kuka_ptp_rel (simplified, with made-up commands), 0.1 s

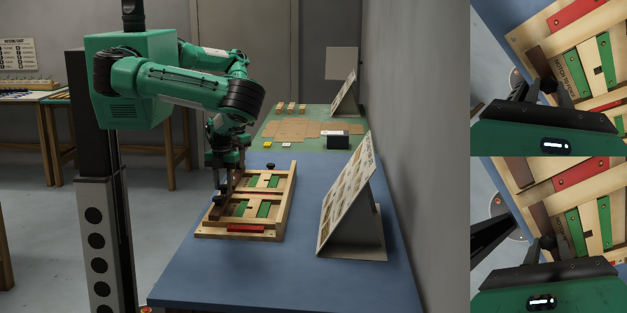R joints 82 15 -120 124 -116 68 -142, 330 -21 91, 1 0 -100, 98 -21 1, 34. L joints 73 61 -115 135 54 -70 135, 332 253 88, 0 0 -100, 79 -62 0, 34. Torso joints 797. Base. Camera 679 -1617 681, -18 94 -29, 98 18 -3

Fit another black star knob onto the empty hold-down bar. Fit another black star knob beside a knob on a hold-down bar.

R: PTP_REL {A1 -0.20, A2 -0.06, A3 -0.13, A4 -0.17, A5 -0.22, A6 -0.08, A7 0.02}
R: GRIP(21.9)
L: PTP_REL {A1 -0.17, A2 -0.06, A3 -0.04, A4 -0.11, A5 -0.18, A6 0.09, A7 0.04}
L: GRIP(21.5)
